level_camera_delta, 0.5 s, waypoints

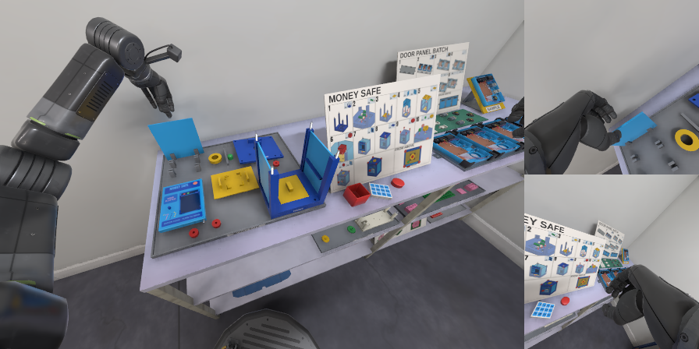R 429 168 264, 14 96 22, 50 -26 82, 20, tips 15 29 124, 21 64 125, 4 64 125, -13 65 121, -28 67 109. L -310 265 544, 0 100 1, 26 1 -96, 22, tips 15 -28 124, 21 -65 125, 4 -65 126, -12 -66 121, -27 -67 109. Base. Head 12 38. Camera 472, -2 73 69, 100 3 0

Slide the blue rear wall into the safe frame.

R500500500500500500499t500500500i500499500m500500500r500500500l500500500 L493511504500497500499t500500500m500500500l500500500 B500500500
